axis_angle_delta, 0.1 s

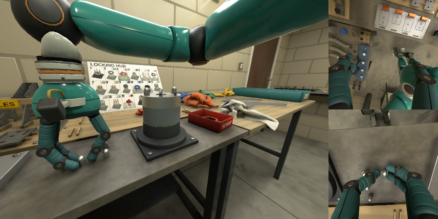R 426 -55 867, 0 0 -100, 18 98 0, 12, tips 0 -15 145, 12 14 146, -12 14 147. L 339 403 1263, 0 0 -100, 0 -100 0, 126, tips 0 75 145, 12 -74 147, -12 -74 147. Base. Head -40 15. Camera 175 -60 1017, 74 -62 -26, -64 -77 0

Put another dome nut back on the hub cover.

right position: 0.0 0.0 0.0; rotation: -0.44 -0.89 -0.12 0.1; gripper: 0.4; thumb: 0.0 0.5 0.0; index: 0.0 -0.5 0.0; middle: 0.0 -0.5 0.0
base: 0.0 0.0 0.0
